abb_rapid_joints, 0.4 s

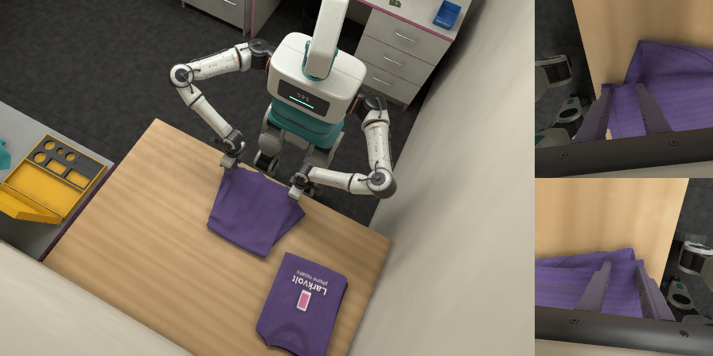R joints 94 40 -125 120 -107 60 -6, 363 -173 819, 5 0 -100, -100 0 -5, 40. L joints 96 30 -127 120 -106 59 3, 345 130 817, 4 0 -100, 100 0 4, 40. Torso joints 396. Base. Camera 1027 213 2456, -39 -13 -91, -47 88 8
T_ROB_R: MoveAbsJ [94.3,40.1,-125.0,119.6,-107.1,60.1,-6.3], vmax, fine, tool0;
T_ROB_R: g_MoveTo 40.1;
T_ROB_L: MoveAbsJ [95.8,30.1,-126.7,119.8,-105.8,58.6,2.8], vmax, fine, tool0;
T_ROB_L: g_MoveTo 39.5;
Set_torso [396.3];
Set_base [0.0,0.0,0.0];

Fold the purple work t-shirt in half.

T_ROB_R: MoveAbsJ [93.9,39.7,-125.1,118.9,-107.5,59.9,-6.4], vmax, fine, tool0;
T_ROB_R: g_MoveTo 31.7;
T_ROB_L: MoveAbsJ [95.4,30.1,-126.9,119.1,-106.1,58.2,2.4], vmax, fine, tool0;
T_ROB_L: g_MoveTo 31.9;
Set_base [-0.1,0.0,0.0];
